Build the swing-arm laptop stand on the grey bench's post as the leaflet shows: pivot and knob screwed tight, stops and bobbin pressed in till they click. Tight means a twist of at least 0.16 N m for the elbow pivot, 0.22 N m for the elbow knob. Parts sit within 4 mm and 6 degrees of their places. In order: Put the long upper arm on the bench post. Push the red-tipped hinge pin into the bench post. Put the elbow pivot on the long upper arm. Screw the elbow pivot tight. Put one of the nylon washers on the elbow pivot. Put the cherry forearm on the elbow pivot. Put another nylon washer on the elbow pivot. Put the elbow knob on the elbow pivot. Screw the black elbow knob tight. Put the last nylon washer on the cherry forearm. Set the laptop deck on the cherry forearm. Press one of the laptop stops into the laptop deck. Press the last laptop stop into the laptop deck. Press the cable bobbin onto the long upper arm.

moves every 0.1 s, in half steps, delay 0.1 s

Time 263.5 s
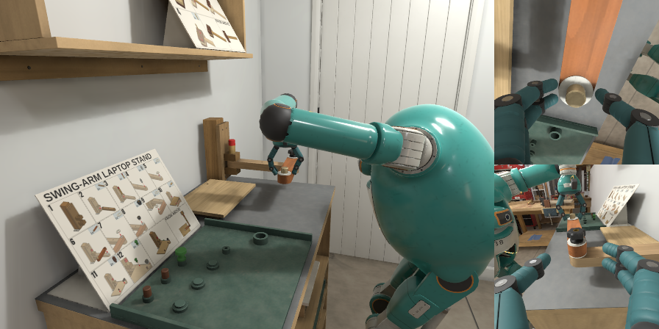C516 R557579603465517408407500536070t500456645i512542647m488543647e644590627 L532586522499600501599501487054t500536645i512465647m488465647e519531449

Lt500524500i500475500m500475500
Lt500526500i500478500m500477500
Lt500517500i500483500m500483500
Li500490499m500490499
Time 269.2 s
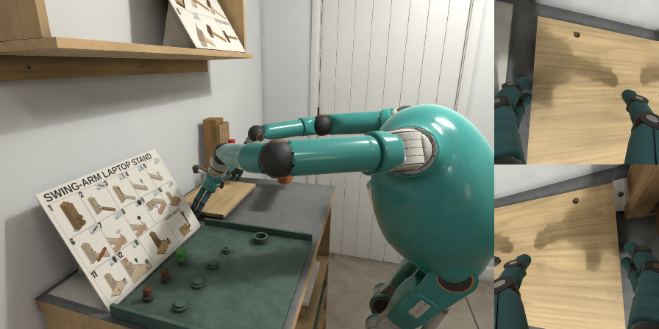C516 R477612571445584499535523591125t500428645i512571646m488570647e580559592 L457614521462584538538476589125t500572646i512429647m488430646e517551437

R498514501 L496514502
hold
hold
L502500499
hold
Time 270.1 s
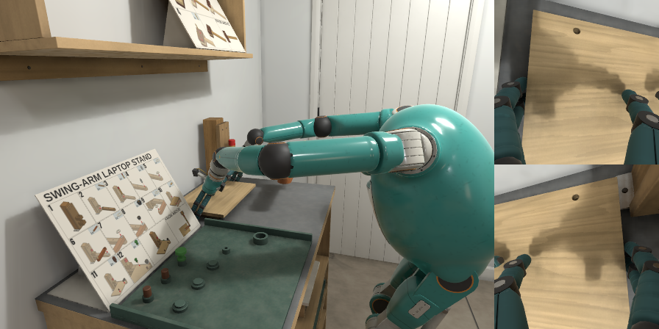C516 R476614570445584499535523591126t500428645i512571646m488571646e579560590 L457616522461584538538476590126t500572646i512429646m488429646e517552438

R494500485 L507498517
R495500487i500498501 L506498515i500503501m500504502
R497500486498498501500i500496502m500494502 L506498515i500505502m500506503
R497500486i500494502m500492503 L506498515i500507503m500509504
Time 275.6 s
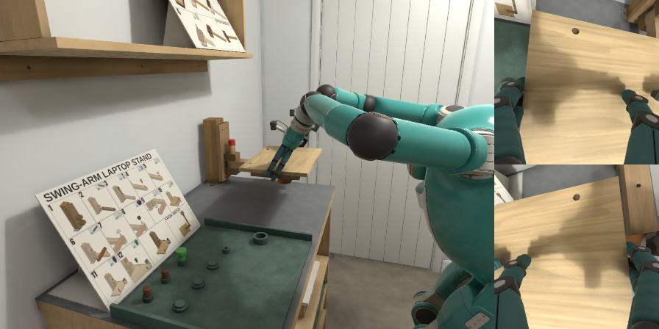C516 R540571546446584500535522591125t500428645i512570647m488570647e626540593 L523573498461584536535477591125t500571646i512429647m488429647e561532405

Ri500487503
hold
hold
R498496479 L509496518
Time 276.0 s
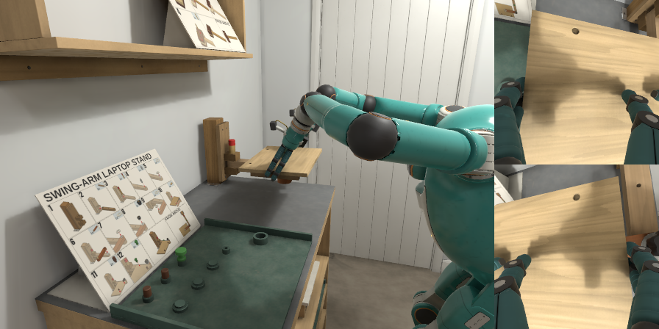C516 R540571546446584500535522591125t500428645i512570647m488570647e626540593 L523573498461584536535477591125t500571646i512429647m488429647e561532405

R499498481498498501500 L510498520504504499500
R501498480497498499500 L510500520503504497500
R500498478i500488503 L510500520
R498498479m500475504 L510500520
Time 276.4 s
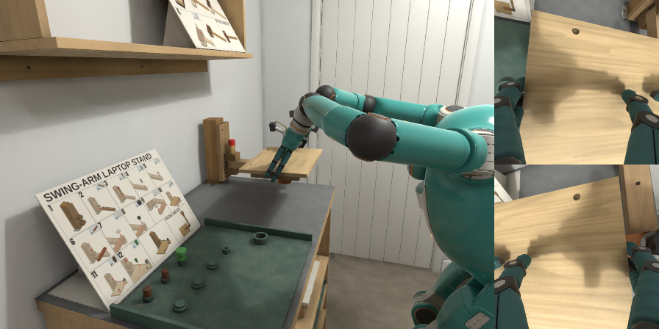C516 R541572546447585500536522591125t500428645i512570647m488570647e626540593 L523574499462585537536477591125t500571646i512429647m488429646e560533406

R498498479 L511500517
R498498479 L511498517
R498500479i500488504 L509498518
R496500480m500475505 L509500518
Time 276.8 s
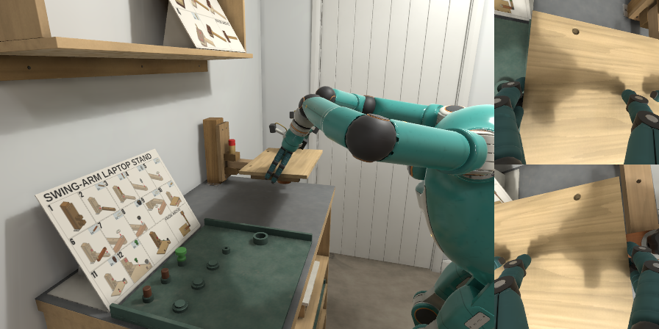C516 R541574546447585500535522591125t500428645i512571647m488571646e627541593 L523575499462585537536477591125t500571646i512429647m488429647e560533406

R496500480 L509502518m500519504
R498502479 L511504517
R497504477 L511506517
R494504481i500487503 L507504519
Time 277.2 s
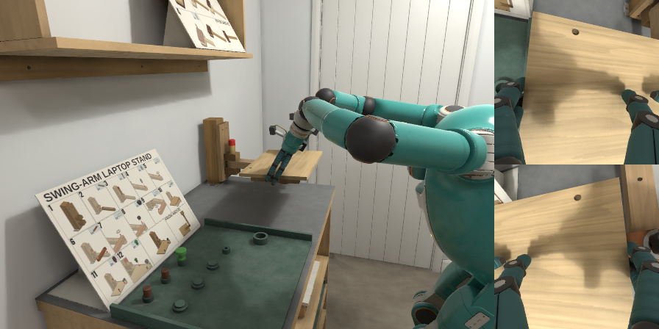C516 R541575546447585500535522591126t500428645i512571647m488571646e627542593 L523577499462585536536477591125t500571646i512429647m488430646e560534406

R491502482 L506502519m500519505
R488500481 L502498521
R488498481m500474506 L500498522
R488496481 L500496522m500519505
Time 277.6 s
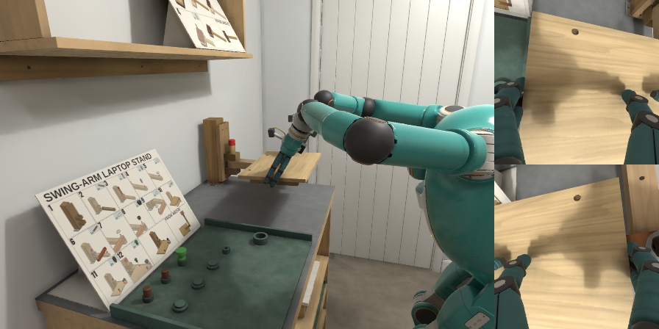C516 R539577547448585500535522591126t500428645i512571647m488571646e626543593 L521579500462585536535477591125t500571646i512429646m488429646e560535407

R487496484 L500496522i500518504
R487496484 L500496522
R489498483 L500498522
R491500482m500473506 L502500521
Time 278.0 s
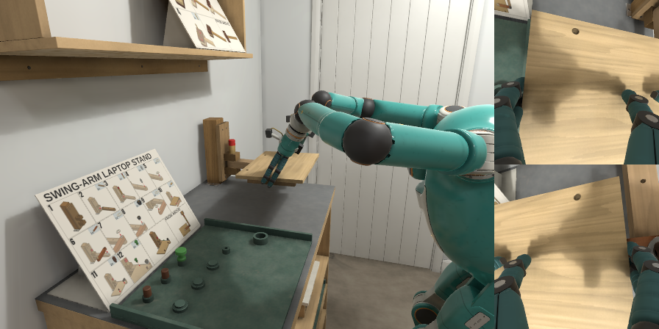C516 R537577547447585500536522591126t500428645i512571647m488571646e625543592 L519579500462585536535477591125t500571646i512429646m488429646e559535408

R493502481 L506502521
L508500520504504499500
R494500481496498501500
hold
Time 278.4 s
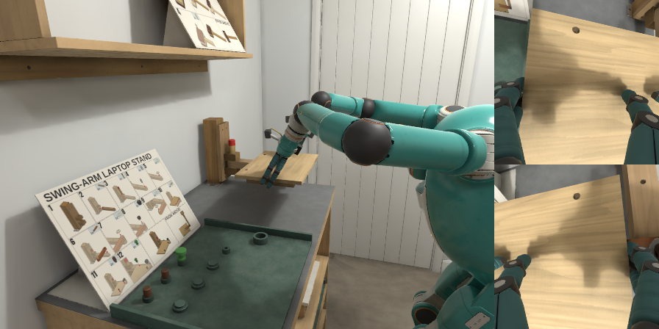C516 R537577547448585501536521591125t500428645i512570647m488571647e625543591 L519580500462585536535477591125t500571646i512429646m488429646e559535408

Lm500520506
R495500483t500497501i500491504m500477507 L507498519t500504500i500514505m500516507
R497500488t500497500i500492504 L505498513m500516507
R501500497i500493504m500478507 L501500504i500513505m500516507
R502502506 L499500496m500517506
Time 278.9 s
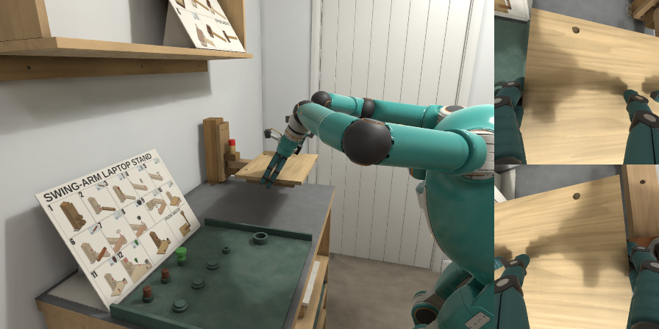C516 R537577547447585501536521591126t500425646i512570648m488570648e625543592 L519579500462585536536477591126t500575646i512430648m488428647e559535407

R503502512i500496501m500481505 L495500493i500510504m500515505
R503502514i500499500m500486504 L494502490i500506502m500511503
R503500514i500507497m500492502 L494500490i500502501m500507502
Ri500509497m500498500 L497500493i500497499m500501500
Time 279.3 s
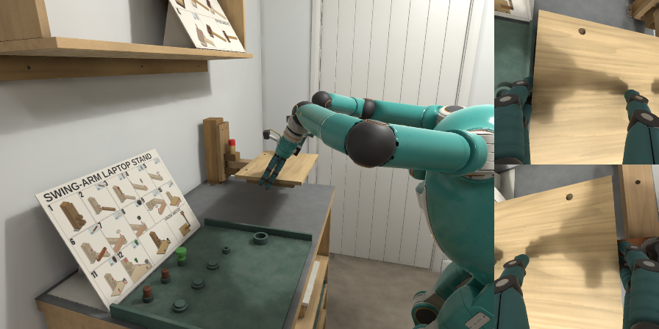C516 R538578550447585499535523591119t500425645i512565650m488557652e628544595 L518580497463585538537476590120t500576646i512438651m488439652e560536404

Rm500504499 L499500496i500490497m500495499
Rm500511497 Li500489496m500488496
Rm500515495 Lm500488496
R501498502m500513495 L500498500i500495498m500491496
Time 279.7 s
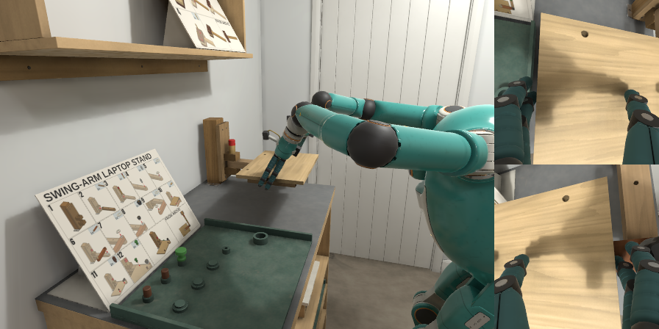C516 R538578551447585499535523591124t500425645i512573647m488560652e628544595 L518580497463585538537476590125t500575646i512431649m488435651e560536404

R501486502 L499492498
R501472504t500506500i500496499m500499498 L499482498
R503454507t500513500i500489499m500489499 L499468496
R507446512501494502500t500513500i500489499m500489499e511468506 L499456498
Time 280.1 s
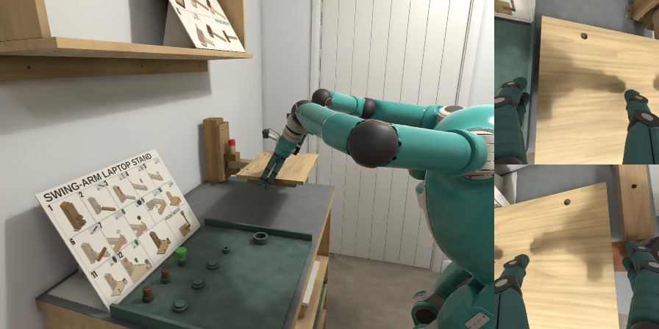C516 R539574551447585499535523591126t500427645i512572647m488571647e628543595 L518578496463585538537476590126t500575646i512426647m488427647e561535404

R510460513507476512500t500510500i500489500m500489500 L500452504497502497500
R512482514511458522500t500506500i500488500m500488500 L503456514493506494500
R514494518510448526500t500505500i500488500m500487500 L504460526487508490500
R515494522507446529500t500505500i500488500m500488500 L505466535482512488500e484474567
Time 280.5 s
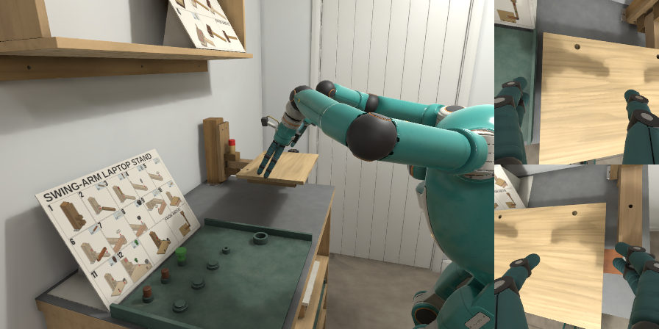C516 R540566554441580493517521596098t500441646i512557647m488556647e633540600 L518568497466586537538477589126t500576646i512426647m488426647e560532407

R515496522503446529500t500506500i500488500m500488500 L508474540481514484500
R515498522501446530500t500508500i500488500m500488500 L513482542479514485500
R515496522499446530500t500509500i500488500m500488500 L518496551474514484500
R516498524497446529500t500509500i500488500m500488500 L524508559471516482500
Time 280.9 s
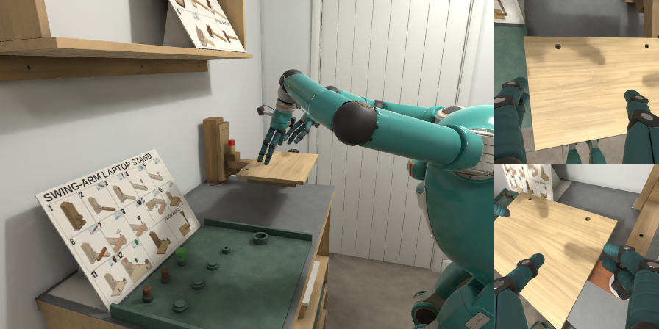C516 R544565558432566470473515595076t500448646i512542647m488541647e645549610 L520562505479594528545484588126t500576646i512426647m488426647e557528423

R514498524493446531500t500509500i500488500m500488500 L528514564470518480500
R512498525490446530500t500509500i500488500m500488500 L527520562470518484500
R512498523488446529500t500511500i500488500m500488500 L521524547476514488500
R513496521485446528500t500512500i500488500m500488500 L514528529484510493500
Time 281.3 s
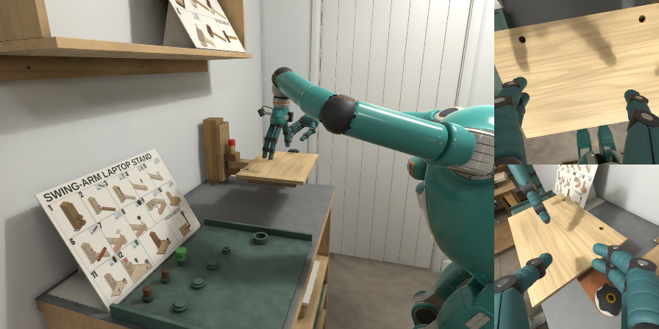C516 R547564562437550440435509576051t500459646i512528647m488527647e652561613 L526565518495600508555496583126t500576646i512426647m488426647e556527448

R511498517482448525500t500512500i500495500m500495500 L505534513
R509498516483452522500t500513500i500494500m500495500 L502534506
R506498510489464515500t500513500m500498500 L501526502500500500500
R504498505493478509500t500504499i500495499m500495499 L500518500
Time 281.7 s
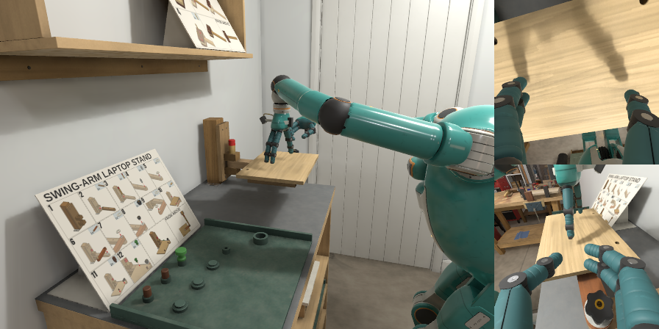C516 R550563567460529413409501542023t500476646i512517647m488516647e642570606 L528573523498600501559500581126t500576646i512426647m488426647e557530456

R503500503495490504500t500511495i500489496m500490496 L500510500
Rt500504499i500497499m500498499
Rt500510497i500494498m500495498
Rt500498502i500505502m500505502
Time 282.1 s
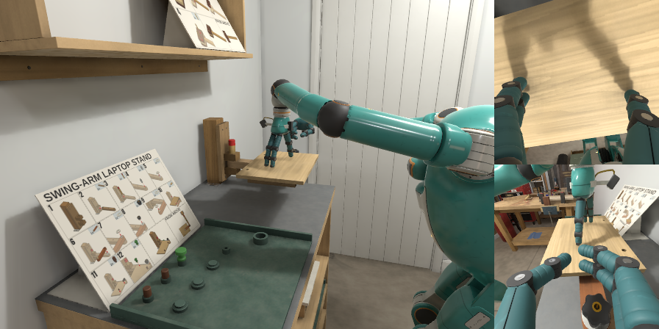C516 R551562567466525409406500535007t500485643i512510645m488510644e640570604 L528575523498600501559500581126t500576646i512426647m488426647e557531455

Rt500500501i500502501m500501501
Rt500496503i500506502m500505502
Rt500498501
L500502500
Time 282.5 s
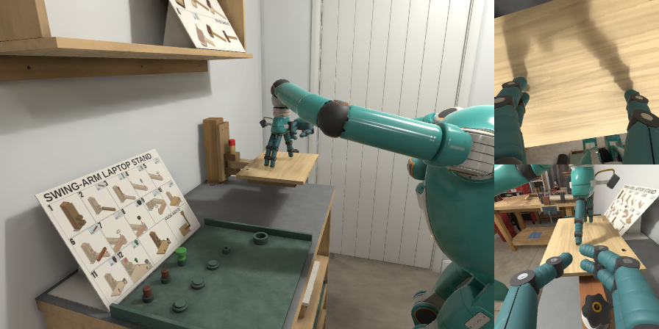C516 R551563567466525410406500535011t500485645i512513646m488513646e640570604 L528574523498600501559500581126t500576646i512426647m488426647e557531455

Ri500501500 L500506500
L503510501
L503510501
L501508502
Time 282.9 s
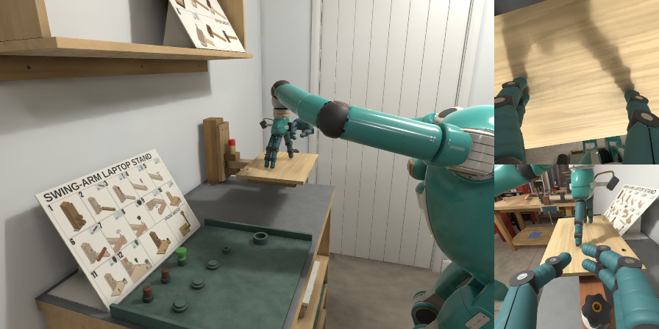C516 R551563567466526410406500535013t500484645i512515646m488515647e640570604 L528576523499600501559500581126t500576646i512426647m488426647e556532455

L501508502
L503512501
L503512501499500498500t500499500
L498500501
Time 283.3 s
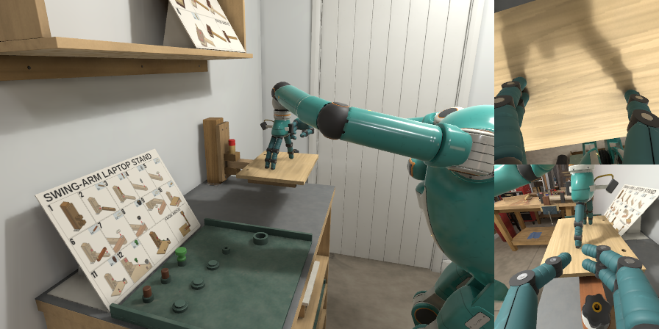C516 R551562567466526410406500535013t500484645i512515646m488515647e640570604 L528577523499600501559500581126t500576646i512425647m488426647e556532455

Li500501500
Lt500499500
hold
L500500500501500502500
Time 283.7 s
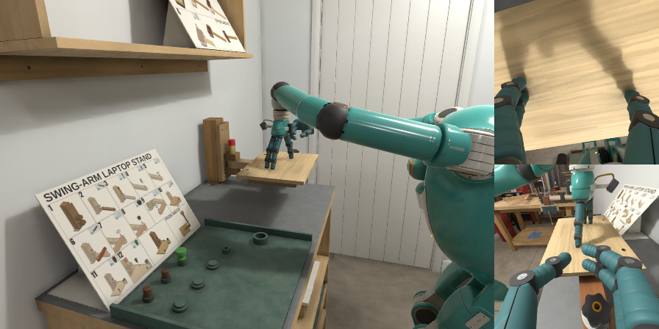C516 R551563567466525410406500535013t500484645i512515646m488515647e640570604 L528577523499600501559499581126t500575645i512426646m488425646e556532456

Lm500501500
L499502498500508500500
L498504501497522499500
L498506501498534501500
